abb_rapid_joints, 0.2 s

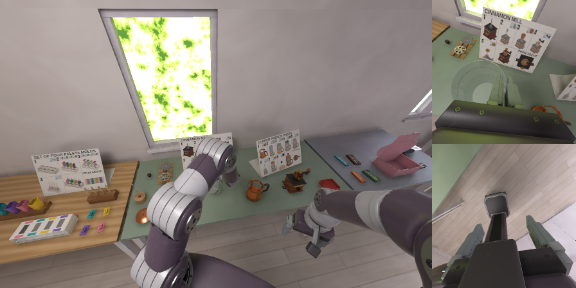R joints -6 -3 16 131 0 36 6, 311 -162 1285, 0 0 -100, 0 -100 0, 94. L joints -10 31 36 91 69 -40 155, 559 239 1186, 59 51 -63, 66 -75 0, 10. Torso joints 981. Base. Camera 22 32 1867, 71 28 -65, 37 -93 0
T_ROB_R: MoveAbsJ [-6.1,-2.6,16.4,130.5,-0.2,35.7,6.3], vmax, fine, tool0;
T_ROB_R: g_MoveTo 94.0;
T_ROB_L: MoveAbsJ [-9.8,31.5,36.5,91.1,68.7,-40.4,154.9], vmax, fine, tool0;
T_ROB_L: g_MoveTo 10.3;
Set_torso [981.2];
Set_base [0.0,0.0,0.0];

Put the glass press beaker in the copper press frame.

T_ROB_R: MoveAbsJ [-6.1,-2.6,16.4,130.6,-0.1,35.6,6.2], vmax, fine, tool0;
T_ROB_L: MoveAbsJ [-15.7,30.8,37.1,90.9,66.5,-39.1,154.6], vmax, fine, tool0;
T_ROB_L: g_MoveTo 0.0;
